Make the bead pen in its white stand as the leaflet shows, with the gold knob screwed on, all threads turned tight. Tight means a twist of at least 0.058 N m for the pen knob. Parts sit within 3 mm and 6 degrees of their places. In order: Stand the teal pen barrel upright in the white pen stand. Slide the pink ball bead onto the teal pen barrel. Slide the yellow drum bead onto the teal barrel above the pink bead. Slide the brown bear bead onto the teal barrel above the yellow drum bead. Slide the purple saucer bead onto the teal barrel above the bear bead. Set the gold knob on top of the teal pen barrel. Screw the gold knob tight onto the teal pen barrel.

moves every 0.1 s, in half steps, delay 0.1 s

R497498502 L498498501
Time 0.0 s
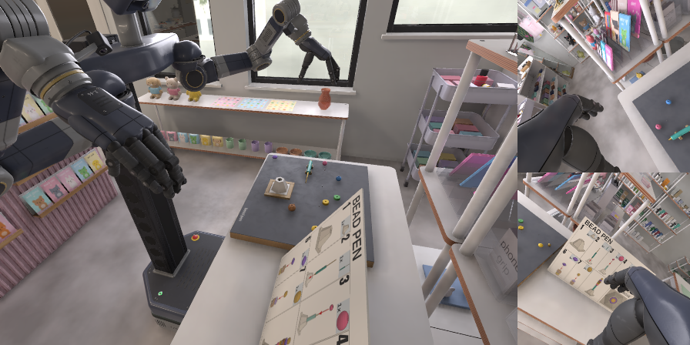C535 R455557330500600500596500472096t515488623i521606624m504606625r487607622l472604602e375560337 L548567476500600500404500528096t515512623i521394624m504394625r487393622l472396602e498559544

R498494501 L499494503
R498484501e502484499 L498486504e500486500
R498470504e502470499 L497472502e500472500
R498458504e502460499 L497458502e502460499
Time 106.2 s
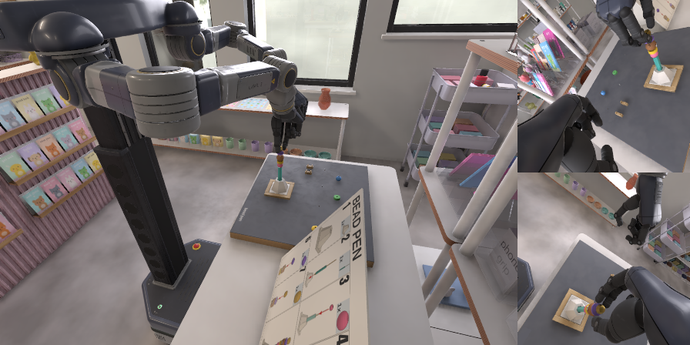C535 R513597418495598478519522596019t515530625i524564625m507564626r490540566l479539559e467537344 L527603470500600500438500578018t517476606i517430608m506457574r490460566l478461560e472538557

R495500499502388499500e530526545
R495500499502388499500
R496500498503388501500e537494562
R496500498501388502500e533482562
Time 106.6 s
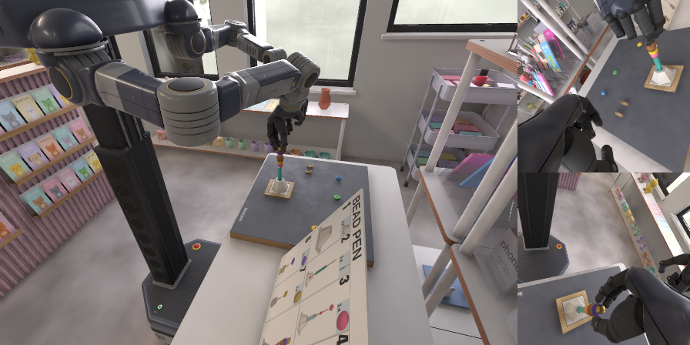C535 R513597419513598484441521578019t515530625i524564625m507564626r490540566l479539559e474540355 L527603470499600500438500578018t517476606i517430608m506457574r490460566l478461560e472538557

R498496497500390500500
R498498497500390500500e525482562
R497502495501388502500
R498500497499394503500t500506500i500495500m500494500
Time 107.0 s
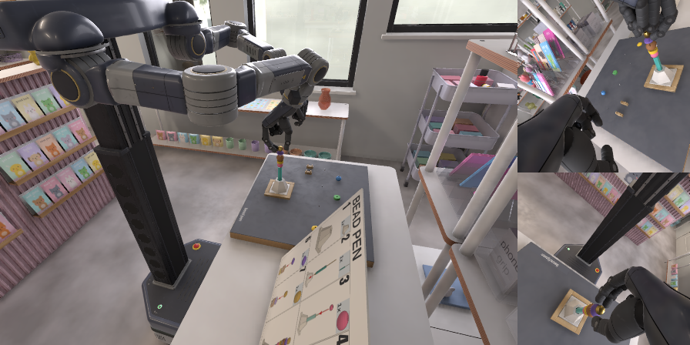C535 R513597419519598499402519507019t515530625i524564625m507564626r490540566l479539559e479536367 L527603470500600500438500578018t517476606i517430608m506457574r490460566l478461560e472538557

R498500497499414503500e510488536
R499498498498440501500i500495500
R499498498498470501500t500504499i499498500m500498499
Rt500505498i499499499r500500498l500500498
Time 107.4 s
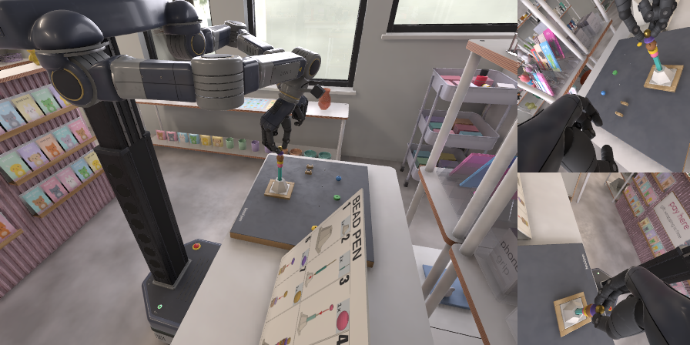C535 R513597419515598509414517453010t515534625i524559626m507559626r490540566l479539559e481535372 L527603470500600500438500578018t517476606i517430608m506457574r490460566l478461560e472538557

Rt500506498i499497499m499496498r500500497
Rl500500497
Rr500500497
R496500498500504500500m500497499l500501498
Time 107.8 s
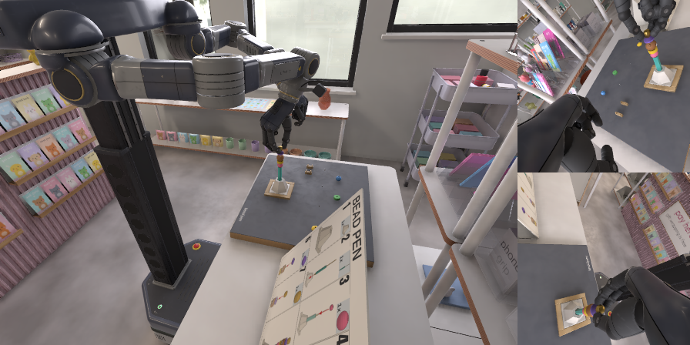C535 R513597419515599509414517452008t515535624i523559625m506558625r491540563l479539557e481535372 L527603470500600500438500578018t517476606i517430608m506457574r490460566l478461560e472538557

R495500499499524498500
R496498500501550497500r499501499e497506488
R497498499501580497500t500506499r499501499
R497498499500602500500l500500499e491512466
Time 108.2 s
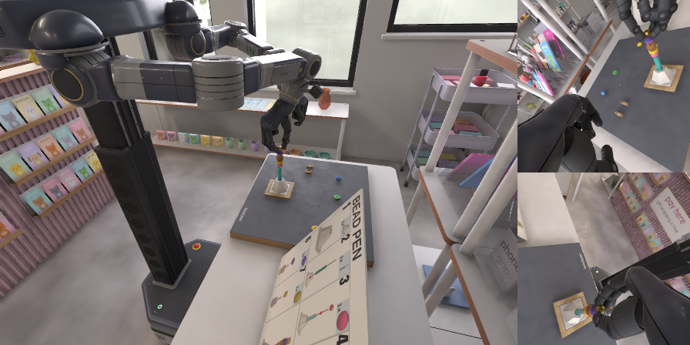C535 R513597419518598504404518477008t515535624i523559625m506558625r490541561l478540555e480536369 L527603470500600500438500578018t517476606i517430608m506457574r490460566l478461560e472538557

R496500500502610499500r500501499
R497498499502610499500t501507498i500497499
R497498499502610499500t501506498r500501499e471512436
R497498499502610499500t501505498i500498499
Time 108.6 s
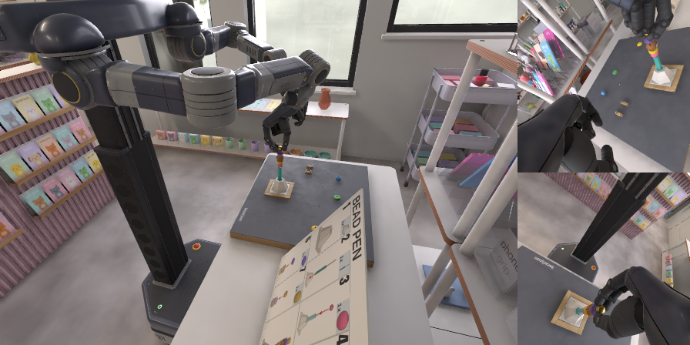C535 R513597419515598490418518555008t514536625i524559625m506559625r490542560l478540554e475539357 L527603470500600500438500578018t517476606i517430608m506457574r490460566l478461560e472538557

R497498499502610499500e464500436
R497500499502610499500e460492438
R499498498502608499500t501506499i499497500e464480447
R499498498502606499500
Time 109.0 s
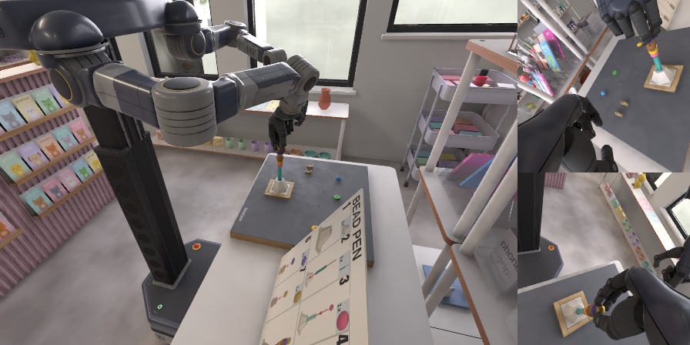C535 R513597418503598482486518597008t514535624i524559625m506558625r490542560l478540554e467537344 L527603470500600500438500578018t517476606i517430608m506457574r490460566l478461560e472538557

R499498498502600499500i499497499e476448472
R497498499502592499500t502506498e482428485
R497500499502588499500t502505499
R497498499500584500500t501504499i500498499m500498499r500499501
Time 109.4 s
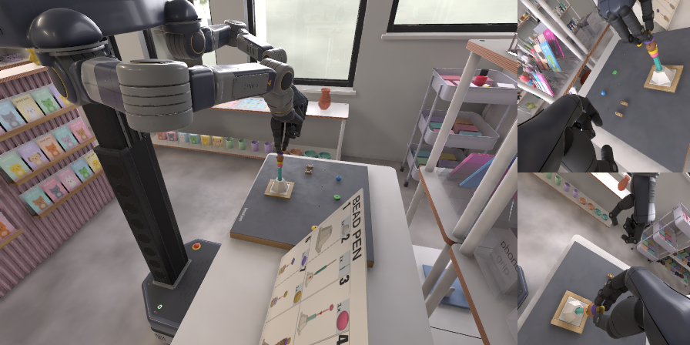C535 R513597418491598485556517581008t515536625i524559625m506558625r490542560l478540554e463524340 L527604470500600500438500578018t517476606i517430608m506457574r490460566l478461560e472538557

R497498499500582500500t501506498i499497499m500497499e507436526
R497498499502584499500e513438537
R499498498502586499500r500500499
R499498498500590500500r500501499e523472547
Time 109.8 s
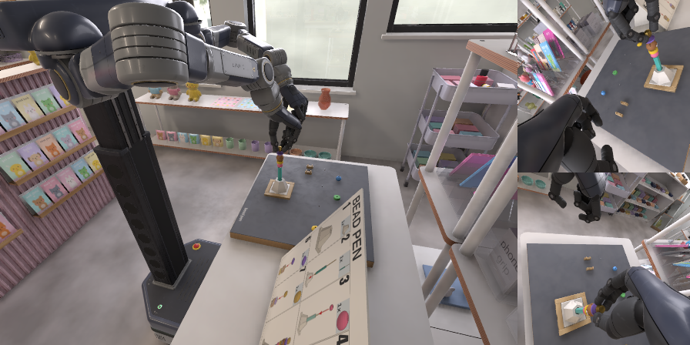C535 R513597418484599494593517533008t515536624i523559625m506559626r490541561l478540554e465513347 L527603470500600500438500578018t517476606i517430608m506457574r490460566l478461560e472538557

R496498498500600500500
R496498498500608500500e534494561
R496498498500612500500e535500565
R496498498500612500500
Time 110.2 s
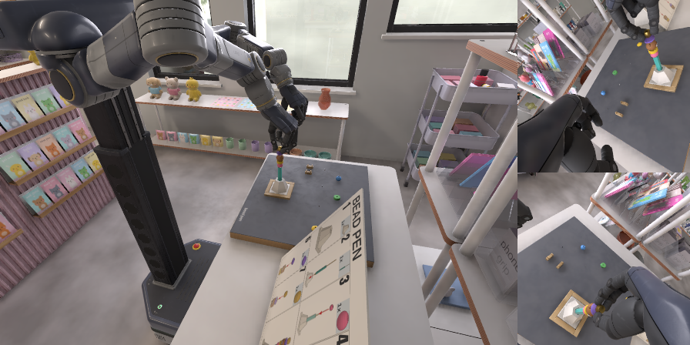C535 R513597419485599507590517459008t515536624i523559625m506559626r490542560l478540554e472510360 L527603470500600500438500578018t517476606i517430608m506457574r490460566l478461560e472538557

R496498498500612500500e531516563
R496500498500612500500
R495500499500610500500e522524548
R495500499501604502500
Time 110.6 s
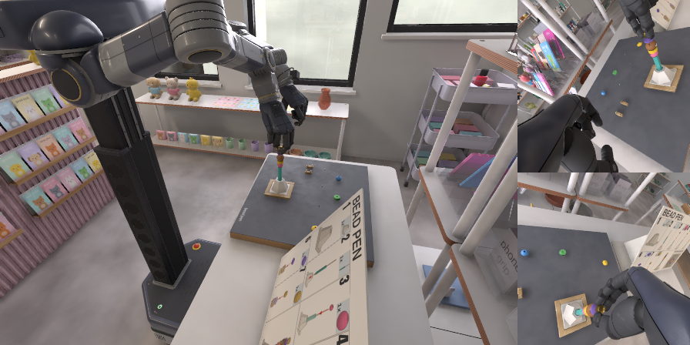C535 R513597419496599516529517406008t515536624i523559625m506558626r490542560l478540554e477515372 L527603470500600500438500578018t517476606i517430608m506457574r490460566l478461560e472538557

R495498499501584502500
R495498499500558500500t500504499i500497499m500498499e507514515
R496500498500530500500t500501500i500499500m500499500
R497498499500510500500t500499500i500501500m500501500
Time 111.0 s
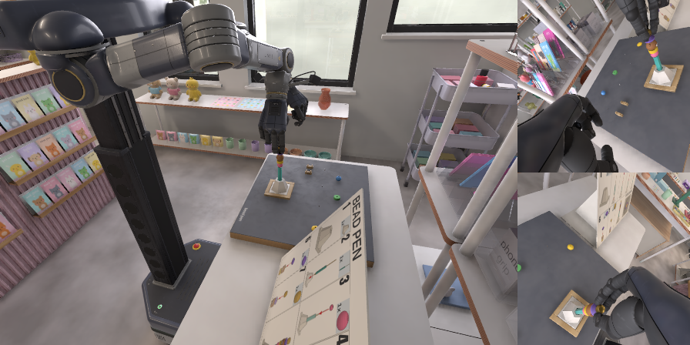C535 R513597419505599516474517405008t515535624i524559625m506558625r490542560l478540554e479518375 L527603470500600500438500578018t517476606i517430608m506457574r490460566l478461560e472538557

R497498499t500498500i500503500m500503500
Rt500497500i500504500m500504500
Rt500496500i500504500m500504500
Ri500502500m500503500r500500502l500500501
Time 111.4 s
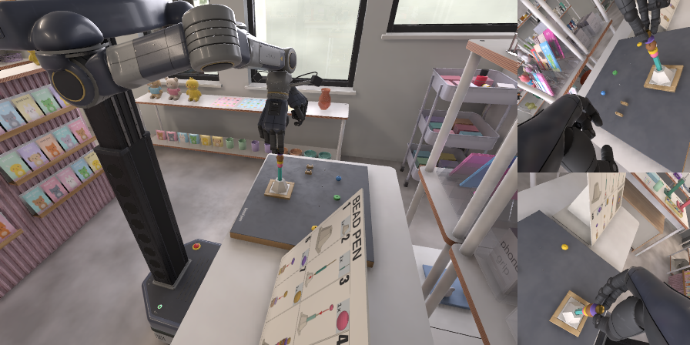C535 R513597419505599516472517405014t514533625i524562625m506562626r490542560l478540554e479518375 L527603470500600500438500578018t517476606i517430608m506457574r490460566l478461560e472538557

Rt501498500l500500502
R497500499502492499500l500500503
R497500499502472499500r500500502l500500502
R499498498504446500500r500500502l500500502
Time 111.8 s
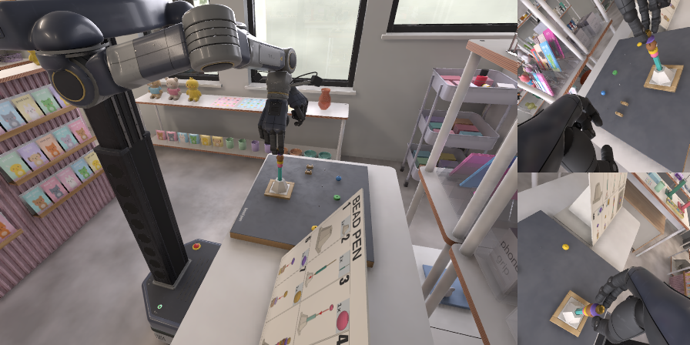C535 R513597419504598517477518404019t515530625i524564625m506564626r490542562l478540557e479518374 L527603470500600500438500578018t517476606i517430608m506457574r490460566l478461560e472538557

R500498496504418500500r500500502e487478471
R500498496502398499500r500500502
R499498498502390499500l501500501e479478454
R498498501503390501500r500499501
